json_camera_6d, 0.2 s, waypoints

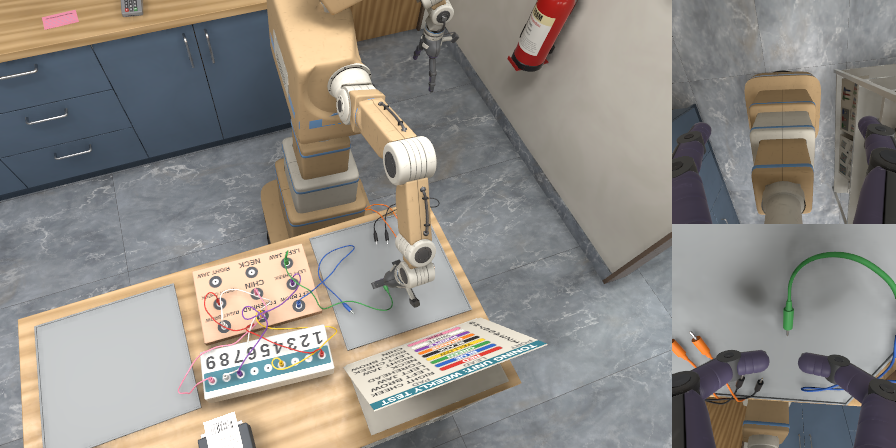R 150 154 1335, -16 18 97, -92 34 -22, 22, tips 0 -20 131, 0 19 131. L 288 -502 1563, -4 48 88, 27 85 -45, 126, tips 0 75 146, 0 -74 147. Base. Camera 1310, 3 -48 -88
{"right": {"position": [0.150, 0.154, 1.335], "rotation": [0.368, 0.923, -0.110, -0.915, 0.339, -0.219], "gripper": 0.022, "thumb": [0.000, -0.020, 0.131], "index": [0.000, 0.019, 0.131]}, "left": {"position": [0.288, -0.502, 1.563], "rotation": [0.963, -0.218, 0.158, 0.266, 0.851, -0.452], "gripper": 0.126, "thumb": [0.000, 0.075, 0.146], "index": [0.000, -0.074, 0.147]}, "base": [0.000, 0.000, 0.000]}

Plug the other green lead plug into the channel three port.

{"right": {"position": [0.145, 0.167, 1.359], "rotation": [0.378, 0.919, -0.115, -0.912, 0.348, -0.220], "gripper": 0.022, "thumb": [0.000, -0.020, 0.131], "index": [0.000, 0.019, 0.131]}, "left": {"position": [0.288, -0.502, 1.563], "rotation": [0.963, -0.218, 0.158, 0.266, 0.851, -0.452], "gripper": 0.126, "thumb": [0.000, 0.075, 0.146], "index": [0.000, -0.074, 0.147]}, "base": [0.000, 0.000, 0.000]}
